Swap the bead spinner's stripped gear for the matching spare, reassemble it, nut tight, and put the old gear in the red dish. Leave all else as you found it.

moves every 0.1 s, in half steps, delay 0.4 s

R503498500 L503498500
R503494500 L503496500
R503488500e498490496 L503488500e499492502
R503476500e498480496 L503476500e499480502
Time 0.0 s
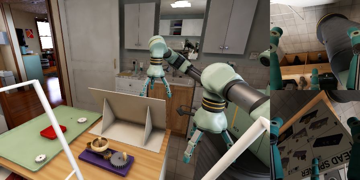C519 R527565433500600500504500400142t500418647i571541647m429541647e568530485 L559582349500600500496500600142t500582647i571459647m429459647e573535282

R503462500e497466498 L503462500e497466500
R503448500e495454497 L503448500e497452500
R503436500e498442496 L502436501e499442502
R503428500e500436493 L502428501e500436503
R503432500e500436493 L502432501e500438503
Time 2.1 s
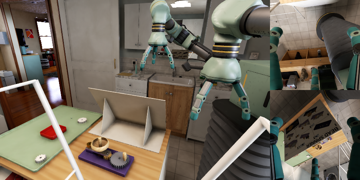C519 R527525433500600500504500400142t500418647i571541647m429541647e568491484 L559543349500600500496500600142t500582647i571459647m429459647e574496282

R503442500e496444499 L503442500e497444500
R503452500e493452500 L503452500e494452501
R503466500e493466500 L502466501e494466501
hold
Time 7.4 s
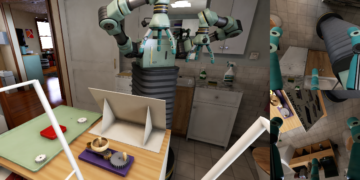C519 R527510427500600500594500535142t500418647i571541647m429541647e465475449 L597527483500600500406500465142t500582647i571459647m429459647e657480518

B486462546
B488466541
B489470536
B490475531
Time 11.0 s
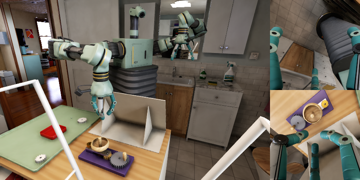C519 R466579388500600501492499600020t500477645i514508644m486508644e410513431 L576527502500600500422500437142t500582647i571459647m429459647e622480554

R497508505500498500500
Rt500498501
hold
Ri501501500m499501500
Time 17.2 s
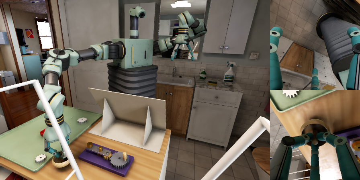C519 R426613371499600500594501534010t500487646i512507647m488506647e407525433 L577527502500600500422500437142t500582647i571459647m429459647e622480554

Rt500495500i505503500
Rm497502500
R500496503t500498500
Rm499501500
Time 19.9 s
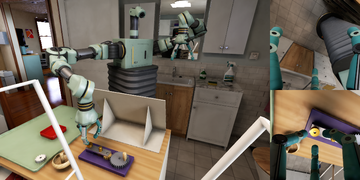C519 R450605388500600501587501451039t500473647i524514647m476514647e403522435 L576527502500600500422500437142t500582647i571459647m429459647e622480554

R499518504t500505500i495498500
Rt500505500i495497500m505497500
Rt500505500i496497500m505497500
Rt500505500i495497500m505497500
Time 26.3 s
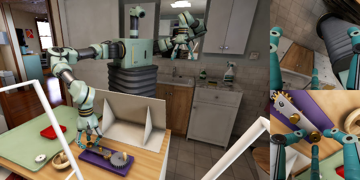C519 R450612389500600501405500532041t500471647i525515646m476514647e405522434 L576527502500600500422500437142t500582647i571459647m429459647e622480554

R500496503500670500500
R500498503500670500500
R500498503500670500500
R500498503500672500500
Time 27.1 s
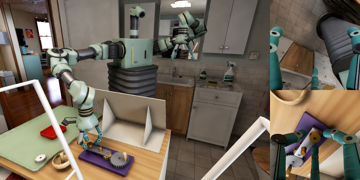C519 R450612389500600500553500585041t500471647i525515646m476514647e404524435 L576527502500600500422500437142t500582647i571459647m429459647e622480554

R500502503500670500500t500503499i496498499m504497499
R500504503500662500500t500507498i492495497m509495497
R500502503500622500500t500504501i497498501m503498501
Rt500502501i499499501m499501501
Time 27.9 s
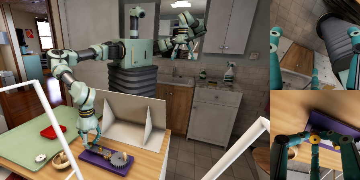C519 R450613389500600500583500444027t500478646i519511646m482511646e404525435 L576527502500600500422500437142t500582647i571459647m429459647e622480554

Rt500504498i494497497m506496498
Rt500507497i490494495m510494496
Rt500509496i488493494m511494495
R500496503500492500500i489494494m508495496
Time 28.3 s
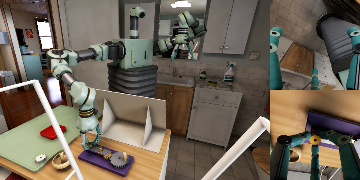C519 R450613389500600500580500440026t500481647i517510647m479512646e404525435 L576527502500600500422500437142t500582647i571459647m429459647e622480554

R500496503500450500500i489494494m509495496
R500496503498402499500t500510495i487493493m510494495e506494495
R499496502498362499500t500509496i490494495m509496496
R500494503498342499500t500508496i491494495m508496496
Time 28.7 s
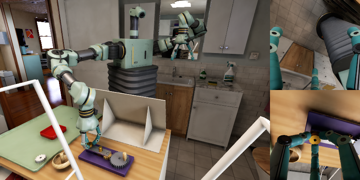C519 R450613389500600500580500440022t500481646i516509646m483510645e404525435 L576527502500600500422500437142t500582647i571459647m429459647e622480554

R502494501500332500500t500509496i489493494m510495495
R502494501500330500500t500510495i487492493m512494494
R502494501500328500500t500512494i486491492m513493493
R502494504500328500500m513493494
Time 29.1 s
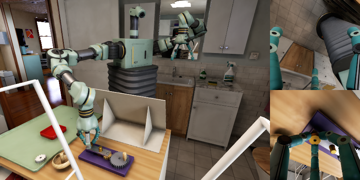C519 R450613389500600500600500495021t500482646i516509646m483510645e404524435 L576527502500600500422500437142t500582647i571459647m429459647e622480554

R502494504498328499500t500511495e508492491
R502494504498330499500
R502494504500330500500
R502494504499330502500
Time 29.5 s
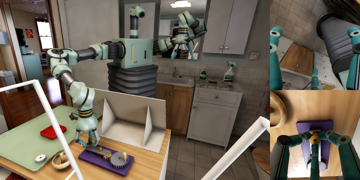C519 R450613389500600500567500575021t500482646i516509646m483510645e404524434 L576527502500600500422500437142t500582647i571459647m429459647e622480554

R502494504499328502500
R501494506500328500500
R501494506500328500500
R501494506500328500500
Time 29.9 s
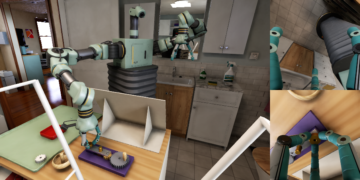C519 R450613388500600500484500599021t500482646i516508646m483510645e405523434 L576527502500600500422500437142t500582647i571459647m429459647e622480554

R501494506500330500500
R501494506500330500500e506492495
R501494506500330500500
R501494506500328500500
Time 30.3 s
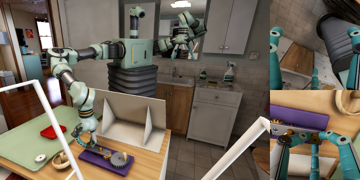C519 R450613388500600500412500548021t500482646i516508646m483510645e405523434 L576527502500600500422500437142t500582647i571459647m429459647e622480554

R499494504500328500500
R499494504500328500500
R499494504500330500500
R499494504500338500500e506494495
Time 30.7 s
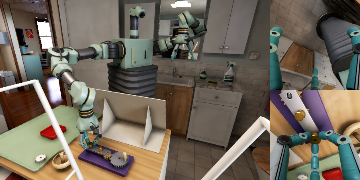C519 R450613388500600500408500462021t500482646i516508646m483510645e406522433 L576527502500600500422500437142t500582647i571459647m429459647e622480554

R499494504500380500500
R498494503500428500500
hold
Rt500508496i490495495m507495496
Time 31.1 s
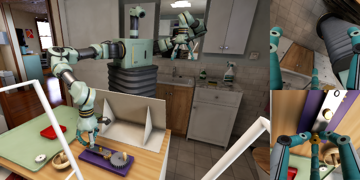C519 R450613389500600500472500404021t500482646i516508646m483510645e406521433 L576527502500600500422500437142t500582647i571459647m429459647e622480554

Rm508495496
Rt500510496i488493494m510494495
Rt500508496i490494495m508495496
Rt500503499i497498499m503498499
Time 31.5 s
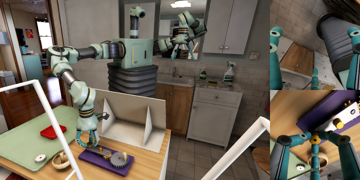C519 R450613389500600500503500400021t500482646i516509646m483510645e406521433 L576527502500600500422500437142t500582647i571459647m429459647e622480554

Rt500499500i501500500m499500500
Rt500498500i502501500m498501500
Rt500497500i502502500m497502500
R500496503t500497500i502502500m497502500
Ri502501499m499501500
hold
Rt500498500i502501500m499500500
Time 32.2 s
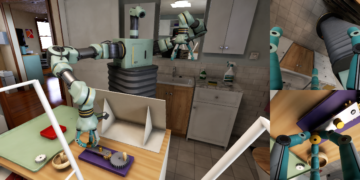C519 R450613389500600500503500400027t500479646i519510647m481511645e406521433 L576527502500600500422500437142t500582647i571459647m429459647e622480554

Rt500498500m499501501
R500496503500508500500t500495500i504503501m496502501
R499494504500548500500m496502501
R500494503500598500500
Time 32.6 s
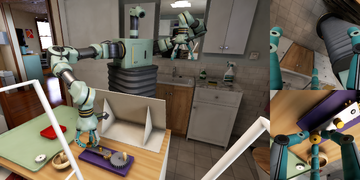C519 R450613389500600500503500400032t500476646i521511646m479512646e406521433 L576527502500600500422500437142t500582647i571459647m429459647e622480554

R500492503500638500500m498501500
R500492503500658500500i501501500e501500498
R499492504500666500500e505500496
R499494504500670500500
R500494503499672502500
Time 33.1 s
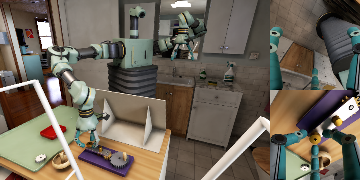C519 R450612389500600501476500403040t500472646i524514647m476514647e406521433 L576527502500600500422500437142t500582647i571459647m429459647e622480554

R500496503499672502500
R500496503500670500500
R500496503500670500500
R500496503500670500500
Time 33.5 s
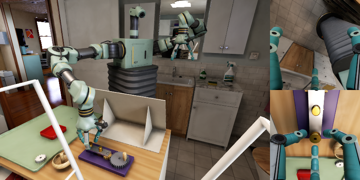C519 R450612389500600501410500456041t500471646i525515647m475514646e405521434 L576527502500600500422500437142t500582647i571459647m429459647e622480554

R499498504500672500500
R500498503500672500500e501500498
R499498504500672500500
R500496503500670500500
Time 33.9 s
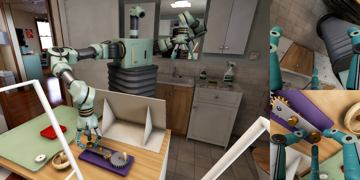C519 R450612389500600501410500543041t500471646i525515647m475514646e405522434 L576527502500600500422500437142t500582647i571459647m429459647e622480554

R500496503500670500500
R500496503500670500500
R500496503500670500500
R500496503500672500500
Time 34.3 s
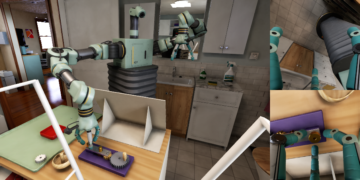C519 R450612389501600500477500597041t500471646i525515647m475514646e404523434 L576527502500600500422500437142t500582647i571459647m429459647e622480554

R499498504500672500500t500503500i498498500m503499500e506500495
R500500503500672500500t500503499i495497498m505498498
R500500503500670500500t500502500i498499500m502499500
R500502503500670500500t500503499i495497498m505497498
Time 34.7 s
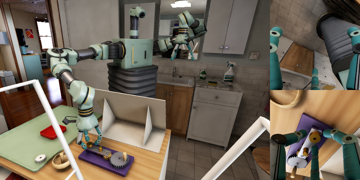C519 R450612389501600500570500571041t500471646i525515647m475514646e404524435 L576527502500600500422500437142t500582647i571459647m429459647e622480554

R500502503500662500500t500501501i499499501m501499501
R500502503500622500500t500503501i497498501m502498501
Rt500503501i498499501m502499501
Rt500505500i496498500m504498500
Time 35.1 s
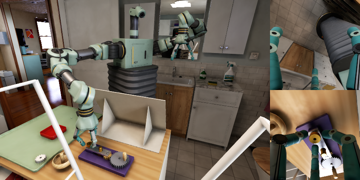C519 R450612389500600500599500489034t500475646i522512646m479513646e404524435 L576527502500600500422500437142t500582647i571459647m429459647e622480554

Rt500505500i495498500m504498500
R500496503500504500500t500505500i496498500m504498500
Rt500502499i499499499m501499499
Rt500506497i493496496m507496496
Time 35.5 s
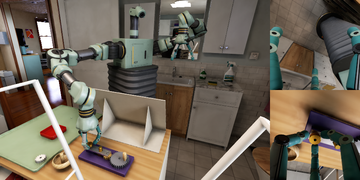C519 R450613389500600500582500442028t500478647i519511647m481511646e404525434 L576527502500600500422500437142t500582647i571459647m429459647e622480554

Rt500511495i487492493m513492493
Rt500514493i484491491m516491491
R500496503500492500500t500513494m515491492
R500496503498450499500
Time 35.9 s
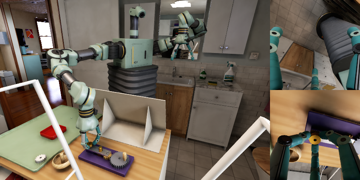C519 R450613389500600500580500440024t500480647i517510647m483510647e404525434 L576527502500600500422500437142t500582647i571459647m429459647e622480554

R500494503498400499500
R500494503500360500500
R500494503500340500500
R500494503500334500500e507492493
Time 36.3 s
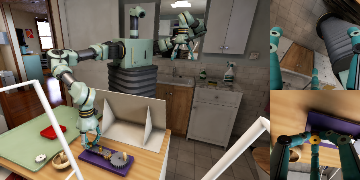C519 R450613389500600500581500441021t500481646i516509646m484509646e404525434 L576527502500600500422500437142t500582647i571459647m429459647e622480554

R502494504500330500500
R502494504498330499500
R502494504498328499500
R502494504500330500500i486490492m516493492
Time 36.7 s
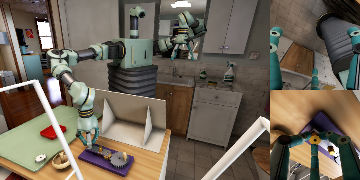C519 R450613389500600500600500506021t500481646i516510646m483509646e404524434 L576527502500600500422500437142t500582647i571459647m429459647e622480554

R502494504500328500500
R502494504499330502500
R501494506500328500500e506492495
R501494506498328499500
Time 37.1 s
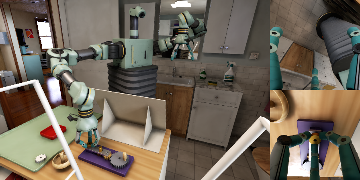C519 R450613388501600500558500582021t500481646i515510646m483508646e404523434 L576527502500600500422500437142t500582647i571459647m429459647e622480554

R499494504500328500500
R499494504500330500500
R499494504500330500500
R499494504500330500500
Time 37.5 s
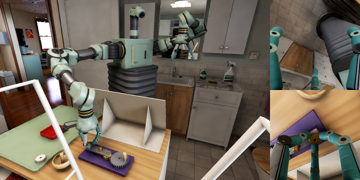C519 R450613388500600500472500596021t500481646i516509646m484509646e405523434 L576527502500600500422500437142t500582647i571459647m429459647e622480554

R499494504500328500500e506492495
R499494504500328500500
R499494504500328500500
R500494503500330500500
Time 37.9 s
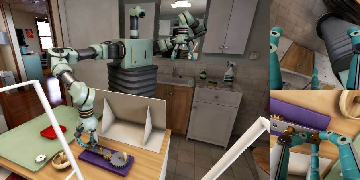C519 R450613389500600501404500528021t500481646i516509646m484509646e405522434 L576527502500600500422500437142t500582647i571459647m429459647e622480554

R500494503500330500500
R500494503498330499500
R500494503498336499500e507492493
R500494503500378500500
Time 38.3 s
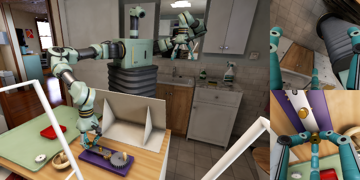C519 R450613389500600501413500451021t500481646i516509646m484509646e406521433 L576527502500600500422500437142t500582647i571459647m429459647e622480554

hold
R500494503500468500500
hold
hold
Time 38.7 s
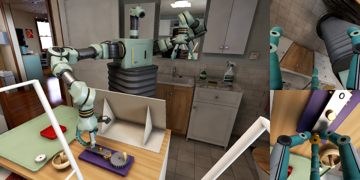C519 R450613389500600500482500402021t500481646i516509646m484509646e406521433 L576527502500600500422500437142t500582647i571459647m429459647e622480554

hold
hold
hold
hold
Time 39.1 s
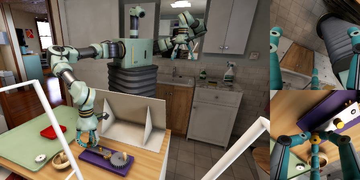C519 R450613389500600500504500400021t500481646i516509646m484509646e406520433 L576527502500600500422500437142t500582647i571459647m429459647e622480554

hold
hold
R500492503
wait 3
Rt500507497i492495496m508497496
Rt500501500i499500500m501500500
Rt500499500i501501500m499501500
Rt500497500i502501500m498501500
Rt500497499i503502499m497502499
Rt500495500i504502500m496502500
Ri504502500
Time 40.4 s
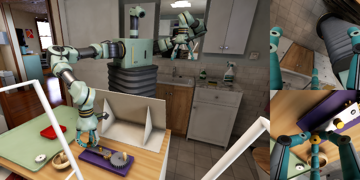C519 R450613389500600500504500400024t500480647i517510647m483510646e406520433 L576527502500600500422500437142t500582647i571459647m429459647e622480554

Rt500498500
R499496504500526500500t500496500i504502500m496502500
R499494504500574500500t500497500i503502500
R499492504500622500500
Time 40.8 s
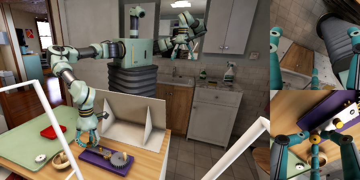C519 R450612388500600500504500400032t500475647i520512646m479512646e406520433 L576527502500600500422500437142t500582647i571459647m429459647e622480554

R499492504500652500500
R500492503500664500500
R500494503500668500500
R500496503500670500500
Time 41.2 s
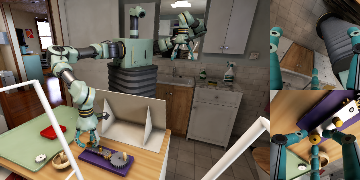C519 R450612389500600500485500401040t500471647i524514646m476514646e406520433 L576527502500600500422500437142t500582647i571459647m429459647e622480554

R500496503500670500500e506504495
R500496503500670500500
R500496503500670500500
R500496503500672500500
